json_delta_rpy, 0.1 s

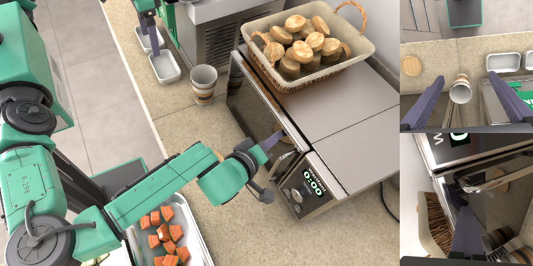R 573 -382 228, 88 32 -36, -44 23 -87, 0. L 386 -15 303, 0 0 -100, 0 100 0, 80. Camera 275 -586 791, 20 45 -87, 91 -42 -1

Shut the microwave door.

{"right": {"position": {"x": -11.5, "y": -2.5, "z": -1.5}, "rotation": {"roll": -0.4, "pitch": -0.5, "yaw": -0.6}}, "left": {"position": {"x": 0.4, "y": 0.1, "z": -0.2}}}
